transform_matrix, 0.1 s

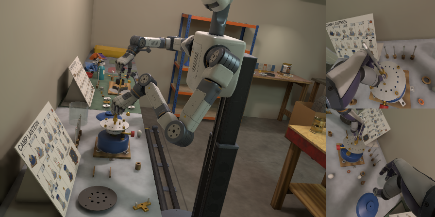R 444 -274 1133, 0 0 -100, 71 71 0, 27, tips 15 18 124, 15 76 125, 6 44 75, -10 40 67, -21 39 60. L 474 6 1018, 18 -31 -93, -87 -50 0, 3, tips 15 -34 124, 16 -58 125, 7 -45 62, -10 -42 56, -22 -41 51. Base. Camera 513 1325 1538, -19 -92 -33, -98 14 15
right matrix: -0.706 0.708 -0.004 0.444 0.708 0.706 0.003 -0.274 0.005 -0.001 -1.000 1.133; gripper: 0.027; thumb: 0.015 0.018 0.124; index: 0.015 0.076 0.125; middle: 0.006 0.044 0.075; ring: -0.010 0.040 0.067; little: -0.021 0.039 0.060
left matrix: 0.469 -0.866 0.176 0.474 -0.808 -0.501 -0.310 0.006 0.356 0.003 -0.934 1.018; gripper: 0.003; thumb: 0.015 -0.034 0.124; index: 0.016 -0.058 0.125; middle: 0.007 -0.045 0.062; ring: -0.010 -0.042 0.056; little: -0.022 -0.041 0.051
base: 0.000 0.000 0.000

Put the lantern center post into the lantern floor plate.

right thumb: 0.015 0.017 0.124
left matrix: 0.473 -0.866 0.163 0.475 -0.811 -0.501 -0.304 0.005 0.344 0.012 -0.939 1.013; gripper: 0.000; thumb: 0.018 -0.056 0.116; index: 0.020 -0.038 0.116; ring: -0.010 -0.042 0.057; little: -0.021 -0.041 0.050
